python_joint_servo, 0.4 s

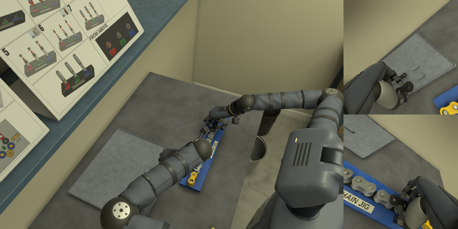R joints 74 86 -88 117 69 -38 26, 483 -353 51, 3 8 -100, 97 25 5, 8, tips 17 30 107, 18 62 109, 6 45 63, -10 43 56, -22 42 51. L joints 103 16 -95 117 66 -98 113, 460 1 164, 0 0 -100, -97 -24 0, 8, tips 15 -30 124, 16 -61 125, 6 -45 62, -10 -43 56, -22 -42 51. Torso joints 681. Base. Camera 121 435 1056, 42 -53 -74, -78 -62 1
right.servo_j([1.284, 1.497, -1.544, 2.040, 1.209, -0.672, 0.451])
right.gripper.move(0.008)
right.move_thumb(0.017, 0.030, 0.107)
right.move_index(0.018, 0.062, 0.109)
right.move_middle(0.006, 0.045, 0.063)
right.move_ring(-0.010, 0.043, 0.056)
right.move_little(-0.022, 0.042, 0.051)
left.servo_j([1.789, 0.282, -1.655, 2.034, 1.157, -1.718, 1.964])
left.gripper.move(0.008)
left.move_thumb(0.015, -0.030, 0.124)
left.move_index(0.016, -0.061, 0.125)
left.move_middle(0.006, -0.045, 0.062)
left.move_ring(-0.010, -0.043, 0.056)
left.move_little(-0.022, -0.042, 0.051)
torso.move(0.681)
base.move(0.000, 0.000, 0.000)

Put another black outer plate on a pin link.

right.servo_j([1.280, 1.495, -1.547, 2.039, 1.203, -0.667, 0.454])
right.gripper.move(0.000)
right.move_thumb(0.017, 0.034, 0.104)
right.move_index(0.019, 0.054, 0.105)
right.move_little(-0.022, 0.042, 0.052)
left.gripper.move(0.000)
left.move_thumb(0.016, -0.039, 0.121)
left.move_index(0.017, -0.053, 0.122)
left.move_ring(-0.010, -0.042, 0.056)
